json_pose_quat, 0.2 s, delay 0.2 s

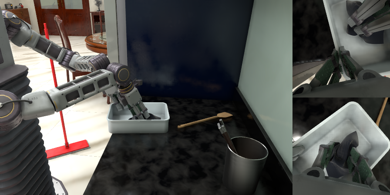R 704 120 58, 32 27 -91, 66 -75 1, 50. L 607 193 55, 40 7 -92, 15 -99 -1, 3. Camera 849 -746 547, -12 90 -42, 99 13 0
{"right": {"position": [0.704, 0.120, 0.058], "rotation": [0.071, -0.914, -0.346, -0.199], "gripper": 0.050}, "left": {"position": [0.607, 0.193, 0.055], "rotation": [0.019, -0.976, -0.073, -0.205], "gripper": 0.003}}

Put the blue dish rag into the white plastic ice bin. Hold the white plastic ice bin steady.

{"right": {"position": [0.702, 0.119, 0.070], "rotation": [0.070, -0.915, -0.344, -0.199], "gripper": 0.053}, "left": {"rotation": [0.020, -0.976, -0.072, -0.207], "gripper": 0.000}}
